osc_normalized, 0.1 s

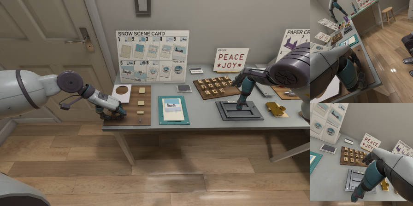R 680 -217 156, 0 0 -100, 100 0 0, 119, tips 21 -14 152, 30 130 154, 6 130 155. L 484 317 18, -5 -3 -100, -34 94 -1, 13, tips 24 -35 133, 26 -82 135, 9 -54 93. Base. Head 17 51. Camera 212 22 557, 61 18 -77, 29 -96 0

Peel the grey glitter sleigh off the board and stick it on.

[0.000, 0.000, 0.000, 0.000, 0.000, 0.000, -1.00, 0.000, 0.000, 0.000, 0.000, 0.000, 0.000, 0.000, 0.000, 0.000, 0.000, 0.000, 0.000, 0.000, 0.000, 0.000, 0.78, 0.000, 0.000, 0.000, 0.000, 0.007, 0.000, 0.000, 0.000, 0.000, 0.000, 0.000, 0.000, 0.000, 0.000]
